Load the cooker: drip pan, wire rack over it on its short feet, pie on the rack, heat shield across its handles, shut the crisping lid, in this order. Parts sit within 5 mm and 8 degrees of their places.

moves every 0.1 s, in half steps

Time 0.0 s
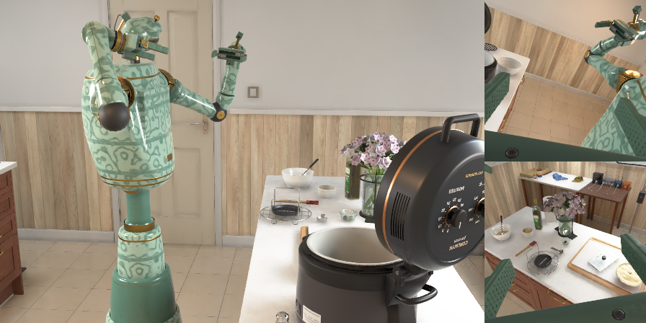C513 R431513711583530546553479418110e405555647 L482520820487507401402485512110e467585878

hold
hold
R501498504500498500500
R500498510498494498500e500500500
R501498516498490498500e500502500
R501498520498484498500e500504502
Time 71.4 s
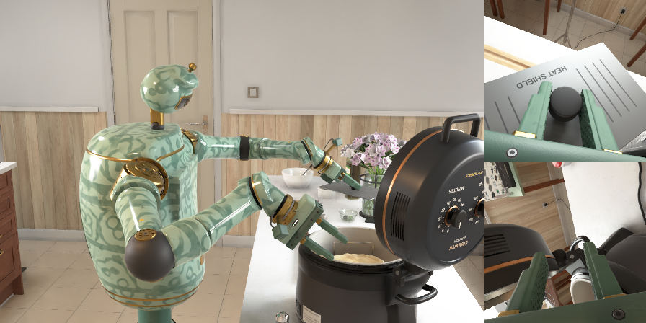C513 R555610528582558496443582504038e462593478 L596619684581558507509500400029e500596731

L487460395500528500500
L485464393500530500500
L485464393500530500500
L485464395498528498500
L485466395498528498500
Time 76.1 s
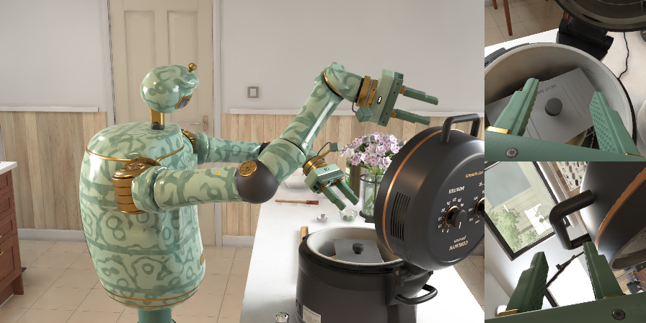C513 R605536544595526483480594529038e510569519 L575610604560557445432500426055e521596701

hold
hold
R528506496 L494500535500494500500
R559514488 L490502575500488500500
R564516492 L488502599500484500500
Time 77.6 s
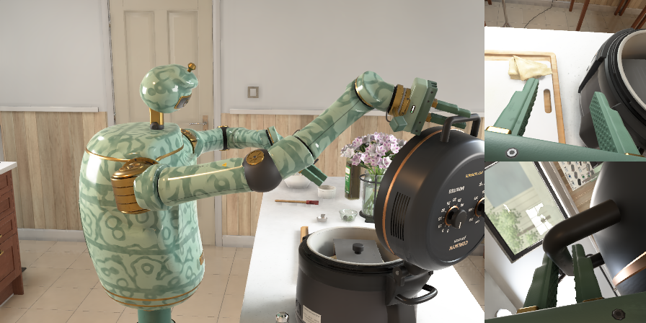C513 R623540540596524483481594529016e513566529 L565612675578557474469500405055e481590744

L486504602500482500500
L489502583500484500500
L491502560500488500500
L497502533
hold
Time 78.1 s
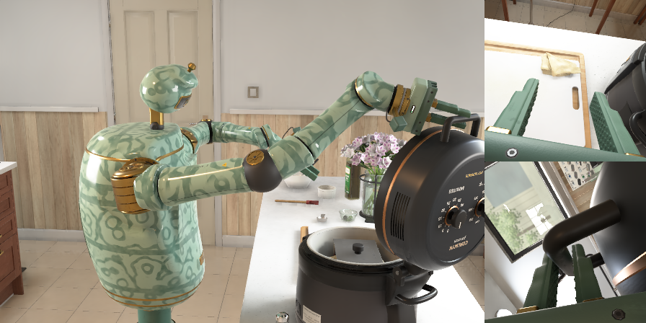C513 R623540540596524483481594529016e513566529 L562612691580557482479500402055e465585750

hold
hold
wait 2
L504500497
hold
L502500500
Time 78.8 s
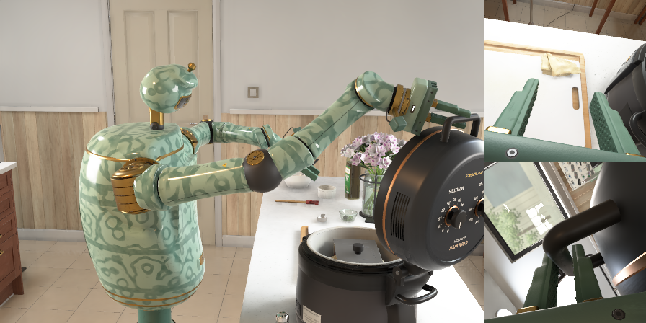C513 R623540540596524483481594529016e513566529 L563613691580557483479500402055e466585750

hold
hold
R484502529501500504500
R463496559505500505500
R448494581507498507500e501496504
R442498590508496509500e502500510
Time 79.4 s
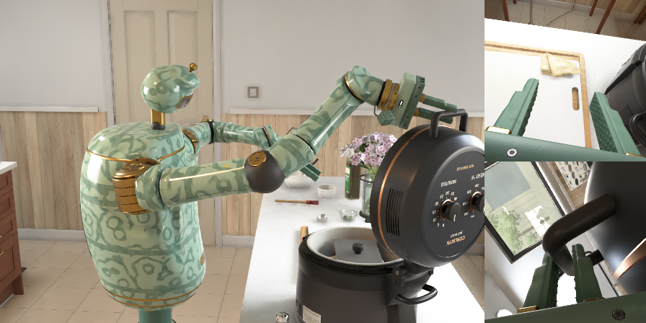C513 R616538549595526483480593532016e513566529 L563613691580557483479500402055e466585750

R442504592509496509506e507502519
R444512590509496509500
R447518586509496509500
R449524585509496509500
R449532583509496509500
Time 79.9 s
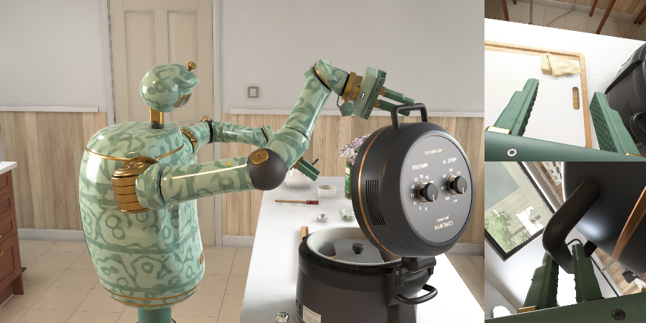C513 R599538573594532486475589537016e515567535 L563613691580557482479500402055e466584750

R450536581511498508500
R452542581510498511500e508512535
R456546576509498509500
R455552574509498509500
R457556574509498509500
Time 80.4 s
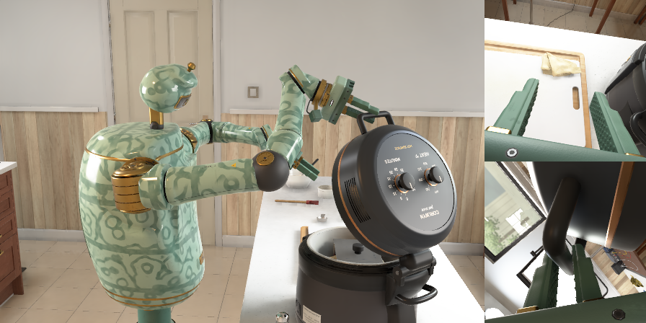C513 R584548595592538490470585544016e517571545 L562613691580557482479500402055e466585750

R459560569509500509500
R460562567509500507500
R464566565509500507500
R463570563509500507500
R465574560509500507500e500532536
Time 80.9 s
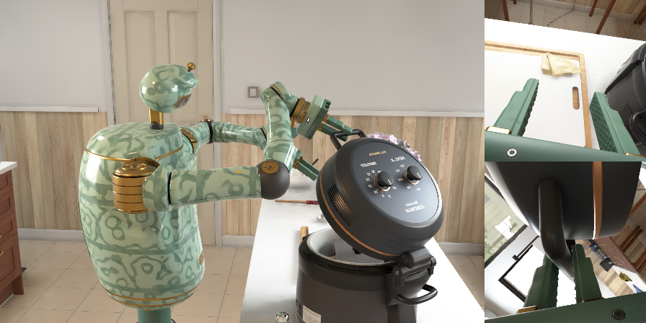C513 R571564613589544493465579550016e519580557 L562612691580557483479500402055e466585750

R469576558509500507500
R470578553509500507500e498522525
R472580551509500505500e498512514
R475582547507500505500
R475586545509500507500
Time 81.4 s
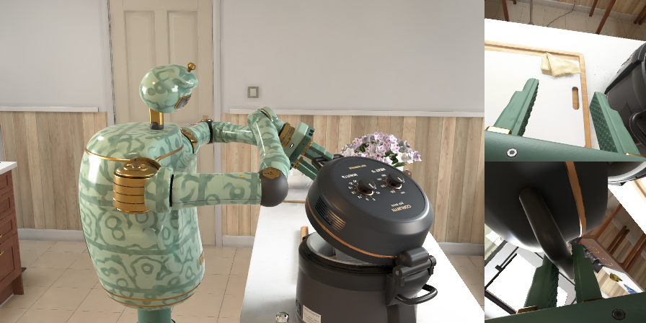C513 R562586627587549495461574555016e518586563 L562612691580557483479500402055e466585750

R478588540509502507500
R481588535509502505500
R483588531509500505500
R486584527509500505500
R489574520507502505500
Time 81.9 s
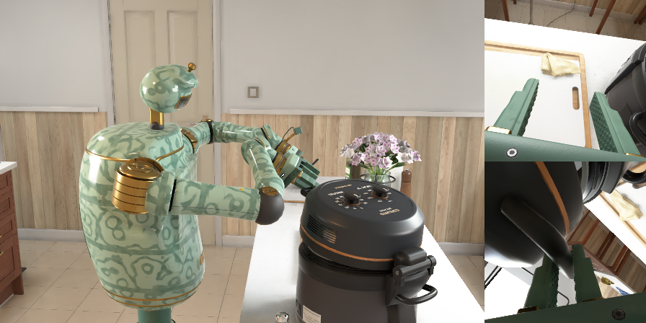C513 R556611636583555498457567560016e516599567 L563612691580557483479500402055e466585750

R492558513507502503500
R495538509
R497524507504502499500
R497520505504502499500
R497516505504500499500
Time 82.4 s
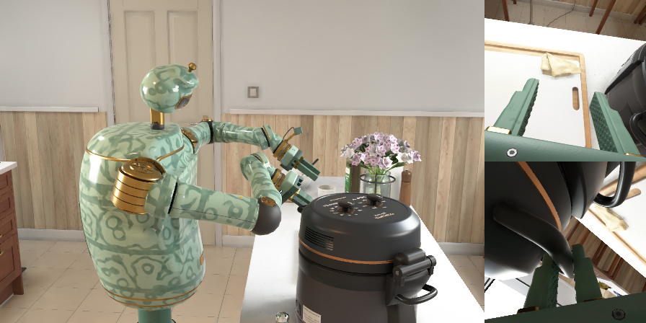C513 R554624639582558499455564562016e514605568 L563613691580557483479500402055e466585750

R498506502
R498506502
hold
hold
R500502502
R502502500500500500522
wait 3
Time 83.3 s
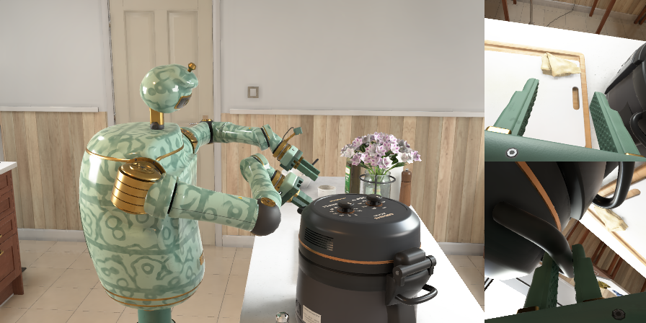C513 R554624639582557499455565562016e514605568 L563613691580557483479500402055e466585750

hold
hold
R496498501
R476484500
R457468497e499498506
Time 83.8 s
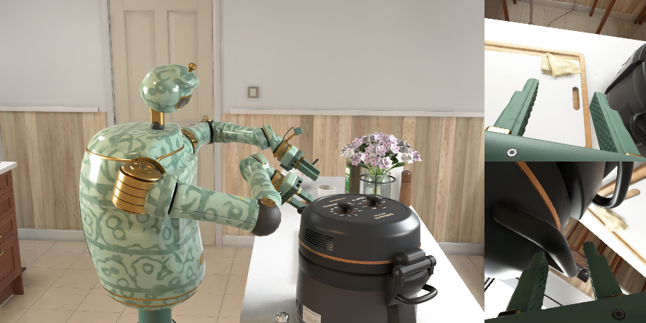C513 R553623639582557499455564562038e514606568 L563613691580557483479500402055e466585750

R451458484e508476497
R456454467e519442477
R468450442e527402451
R478448425e523374429
R481448418e510364421
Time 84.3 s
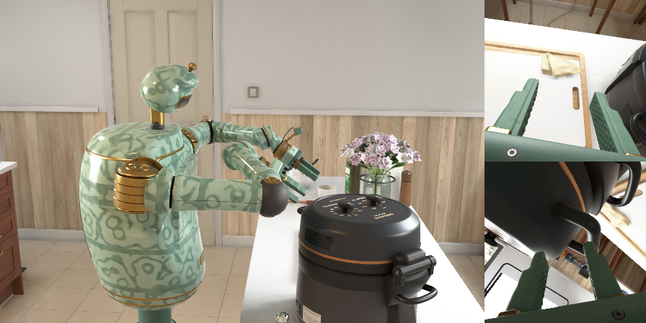C513 R543610627582557500456565562038e518587558 L563613691580557482479500402055e466585750

R481448422e494374426 Le502500500
R484458436e487406441
R488472453e487444458
R494484475
R499494492
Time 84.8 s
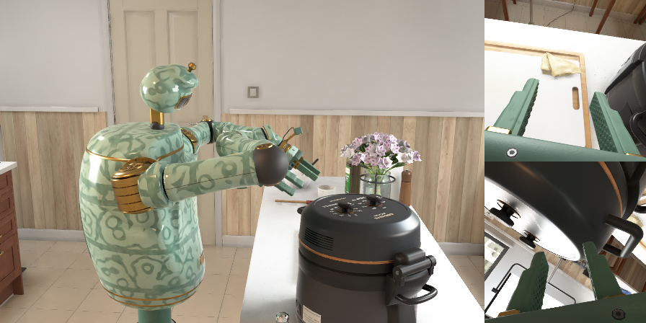C513 R539601612582557499455565562038e516566544 L563613691580557482479500402055e466585750

hold
hold
hold
hold
hold
